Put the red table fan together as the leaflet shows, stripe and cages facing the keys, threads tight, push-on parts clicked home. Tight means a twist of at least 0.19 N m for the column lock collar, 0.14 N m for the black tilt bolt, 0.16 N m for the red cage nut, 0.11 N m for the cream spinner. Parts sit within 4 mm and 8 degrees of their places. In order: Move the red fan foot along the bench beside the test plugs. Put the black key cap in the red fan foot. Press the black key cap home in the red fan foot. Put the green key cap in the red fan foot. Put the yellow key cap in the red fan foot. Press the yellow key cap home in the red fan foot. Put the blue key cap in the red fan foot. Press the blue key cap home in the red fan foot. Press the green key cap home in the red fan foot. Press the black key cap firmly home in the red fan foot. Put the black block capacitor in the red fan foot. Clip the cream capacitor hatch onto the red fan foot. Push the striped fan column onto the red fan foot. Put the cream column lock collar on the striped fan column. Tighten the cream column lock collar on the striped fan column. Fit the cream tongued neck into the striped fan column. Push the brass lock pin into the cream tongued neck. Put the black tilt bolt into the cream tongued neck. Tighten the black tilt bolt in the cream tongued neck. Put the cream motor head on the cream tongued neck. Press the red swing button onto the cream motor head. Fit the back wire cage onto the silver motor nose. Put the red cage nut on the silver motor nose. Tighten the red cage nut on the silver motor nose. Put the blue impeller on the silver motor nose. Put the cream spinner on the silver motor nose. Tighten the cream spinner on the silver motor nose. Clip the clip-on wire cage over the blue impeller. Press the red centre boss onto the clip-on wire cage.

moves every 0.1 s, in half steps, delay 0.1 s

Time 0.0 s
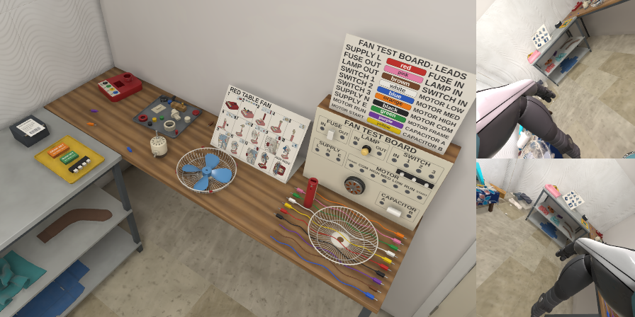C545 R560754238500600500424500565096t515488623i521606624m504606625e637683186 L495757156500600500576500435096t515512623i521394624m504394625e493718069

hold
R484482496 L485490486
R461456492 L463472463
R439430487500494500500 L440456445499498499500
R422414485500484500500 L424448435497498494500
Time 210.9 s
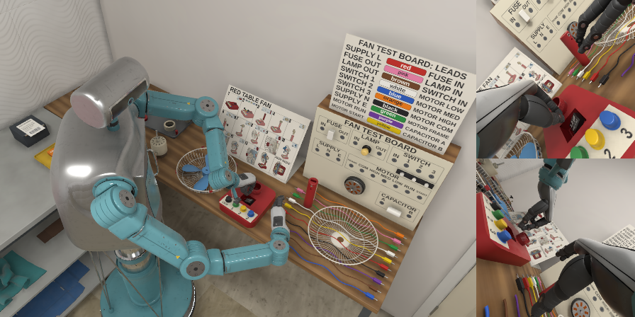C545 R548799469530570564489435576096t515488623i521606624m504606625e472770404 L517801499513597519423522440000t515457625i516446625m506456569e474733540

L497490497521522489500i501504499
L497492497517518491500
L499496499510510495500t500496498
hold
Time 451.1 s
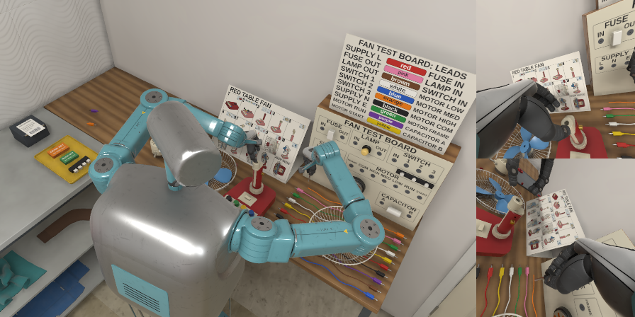C545 R571764494512599506483496598007t516534624i521556625m505555625e591729400 L523759508534594495485500401042t515482624i521424625m504424625e435708513

R444536505521530536500 L507538498
R446536502529532543500 L508532497
R453534501533530547500 L508526500
R459532498535526551500 L507518498
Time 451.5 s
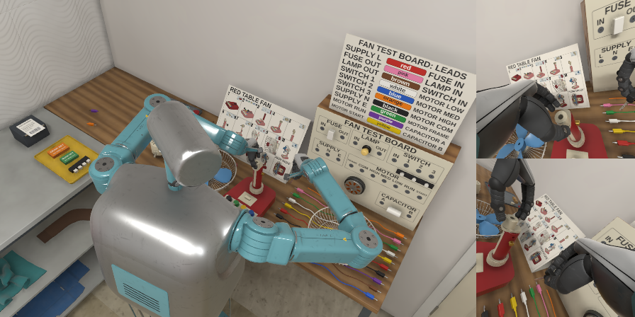C545 R558772495486596525509476597007t516534624i521556625m505555625e590737392 L524767507534594495486500401042t515482624i521424625m504424625e437712512

R467526494535522554500 L504510498
R476522491533516552500
R483520492533512550500 L500502500
R487516493530508547500
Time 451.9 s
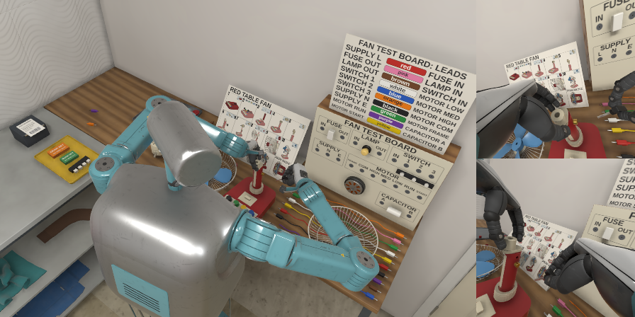C545 R551776495457575551534461586007t516534624i521556625m505555625e586747381 L525768507534594495486500401042t515482625i521424625m504424625e438713512

R493514493526504543500
R497510494521502536500
R498508496518502533500
R497508497518500533500
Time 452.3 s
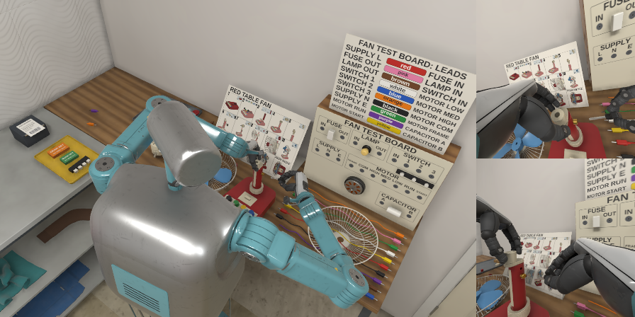C545 R550777494440551562547459578007t516534624i521556625m505555625e580757375 L525768507534594495486500401042t515482624i521424625m504424625e438713512

R499506499517498532500
R497504500514498532500t501517494m499494497
R494504503514498532500
R492506506511498526500
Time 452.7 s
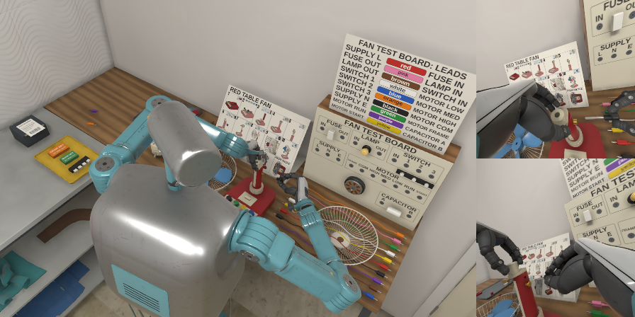C545 R548777494430527566555462575007t516534624i521556625m504555625e577762375 L525768507534594495486500401042t515482624i521424625m504424625e438713512

R490504507508498521500
R495500506505498513500
R496500504503500506500
hold
